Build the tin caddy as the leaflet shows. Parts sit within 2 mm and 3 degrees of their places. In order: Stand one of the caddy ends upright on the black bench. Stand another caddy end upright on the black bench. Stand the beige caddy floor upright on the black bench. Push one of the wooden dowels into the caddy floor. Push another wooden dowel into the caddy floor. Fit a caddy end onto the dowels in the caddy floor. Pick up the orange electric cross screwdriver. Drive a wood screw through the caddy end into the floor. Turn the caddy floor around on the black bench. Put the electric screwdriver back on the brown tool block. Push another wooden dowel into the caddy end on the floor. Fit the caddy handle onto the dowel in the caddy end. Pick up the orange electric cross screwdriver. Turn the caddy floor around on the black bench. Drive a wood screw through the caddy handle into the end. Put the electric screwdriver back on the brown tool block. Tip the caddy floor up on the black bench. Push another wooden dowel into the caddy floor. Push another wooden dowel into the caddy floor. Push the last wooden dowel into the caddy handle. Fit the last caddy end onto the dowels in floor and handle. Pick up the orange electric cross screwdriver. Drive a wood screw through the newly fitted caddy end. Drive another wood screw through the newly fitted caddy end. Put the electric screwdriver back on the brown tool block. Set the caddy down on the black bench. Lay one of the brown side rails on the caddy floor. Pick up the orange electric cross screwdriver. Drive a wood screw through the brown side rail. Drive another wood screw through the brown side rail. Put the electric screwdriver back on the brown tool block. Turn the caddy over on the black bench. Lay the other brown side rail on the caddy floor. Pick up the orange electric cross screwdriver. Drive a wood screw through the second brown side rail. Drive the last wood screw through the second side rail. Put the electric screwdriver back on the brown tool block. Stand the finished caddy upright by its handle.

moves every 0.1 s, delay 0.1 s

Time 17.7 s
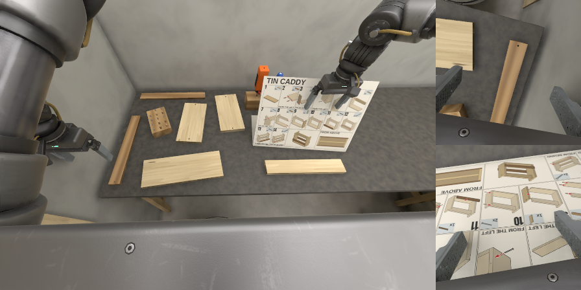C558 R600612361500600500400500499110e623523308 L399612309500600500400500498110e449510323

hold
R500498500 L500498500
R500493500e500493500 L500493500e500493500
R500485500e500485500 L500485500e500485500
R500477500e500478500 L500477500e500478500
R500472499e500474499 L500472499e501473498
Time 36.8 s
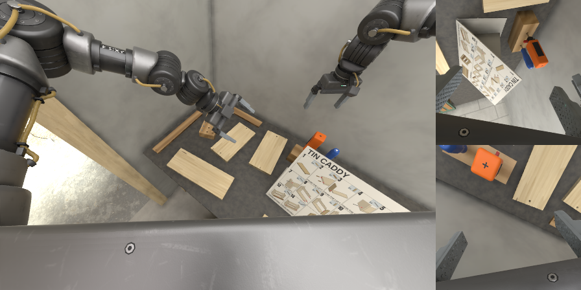C558 R600612361500600500400500499110e621523310 L522610337574566488553453570110e414535329

B500500533
R501500500 L501500500 B500500527
B500500522
R501500499 B500500516
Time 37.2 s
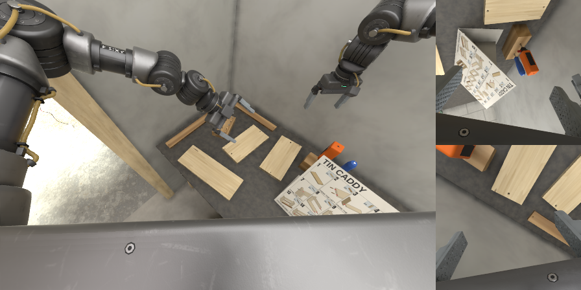C558 R600612362500600500400500499110e622523309 L522610337574566488553453570110e415535329

R502500499 L502500499 B500500510
hold
hold
hold
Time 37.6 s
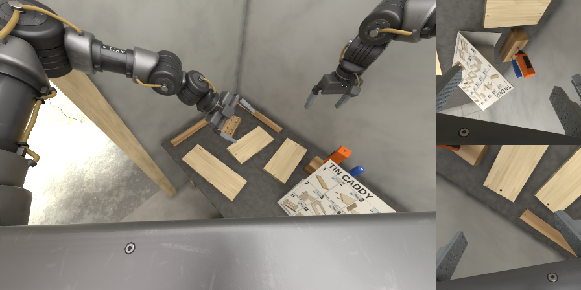C558 R600612361500600500400500499110e623523308 L522610337574566488553453570110e416535330

hold
hold
hold
Le494510500
Le490525500
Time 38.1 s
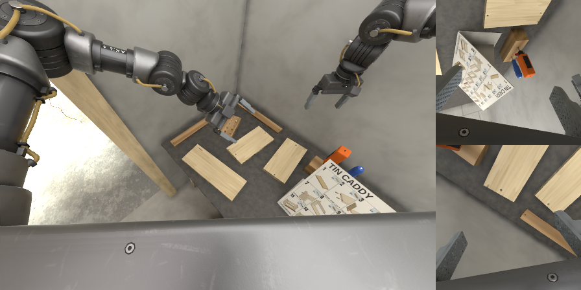C558 R600612361500600500400500499110e623523308 L522610337574566488553453570110e415536330

Le488535500
Re500499501 Le490538500
Le493538499
Le495540497
